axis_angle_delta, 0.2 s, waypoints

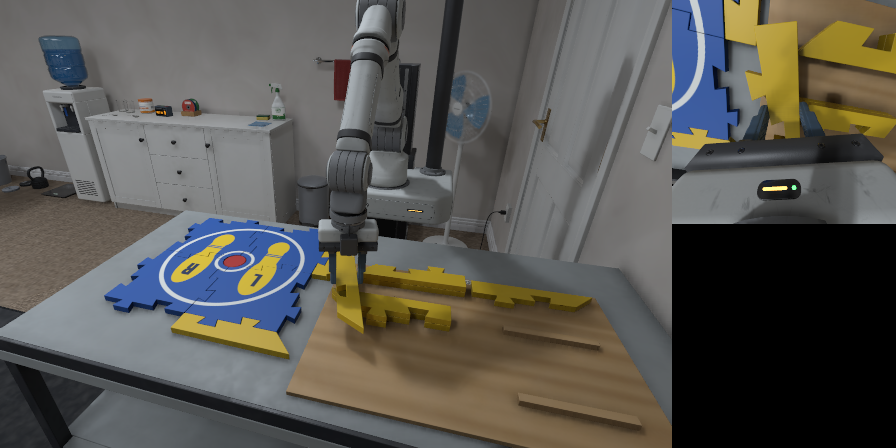R 598 7 73, -1 0 -100, -29 96 0, 43. Base. Camera 1198 147 502, -86 -24 -45, -27 96 0

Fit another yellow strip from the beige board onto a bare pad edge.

position: 1.8 -5.5 -0.1; rotation: -0.02 -0.02 -1.00 11.4; gripper: 3.3
base: 0.0 0.0 0.0
